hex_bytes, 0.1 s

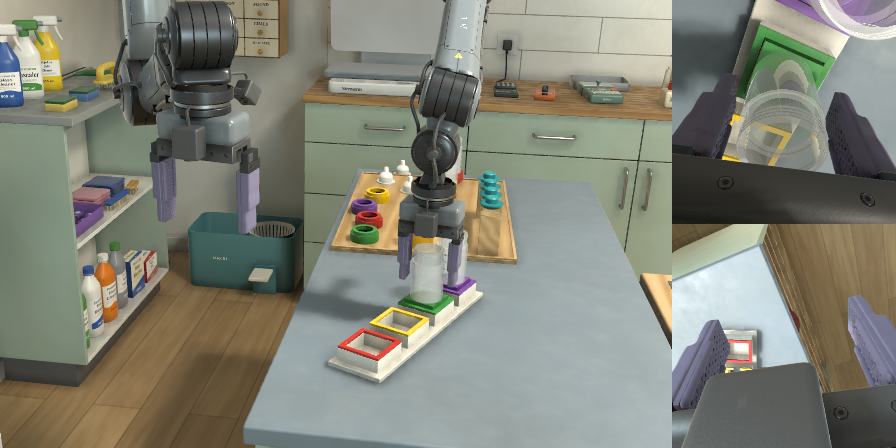R -146 324 902, 0 100 0, -95 0 32, 94. L 158 523 1198, 0 100 0, 94 0 -35, 68. Base. Camera 605, 1 35 94, 100 -2 0

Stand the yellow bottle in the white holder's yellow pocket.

8008008008008008000007FE8027AE800800800460800800800
